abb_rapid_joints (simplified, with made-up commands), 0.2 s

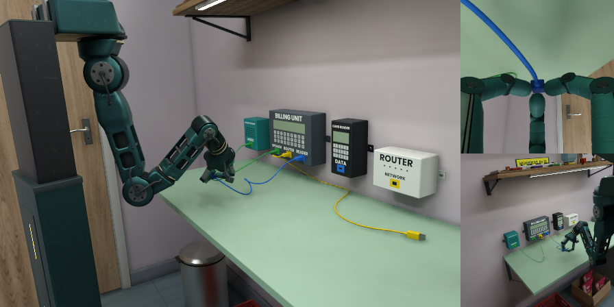R joints 36 3 134 30 -104 -140, 391 -38 74, 22 67 -71, -74 59 33, 9, tips 0 -17 136, 16 9 136, -3 2 128. Torso joints 661. Base. Camera -344 -996 420, 64 74 -22, 75 -66 -6
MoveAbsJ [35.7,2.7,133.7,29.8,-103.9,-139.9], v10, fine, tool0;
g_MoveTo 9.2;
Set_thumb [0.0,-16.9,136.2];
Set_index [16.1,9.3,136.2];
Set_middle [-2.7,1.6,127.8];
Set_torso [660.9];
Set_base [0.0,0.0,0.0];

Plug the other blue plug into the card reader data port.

MoveAbsJ [43.0,1.6,135.5,29.1,-103.2,-137.8], v200, fine, tool0;
g_MoveTo 0.0;
Set_thumb [0.0,-7.0,129.1];
Set_index [2.1,1.3,125.3];
Set_middle [-2.7,1.9,127.1];
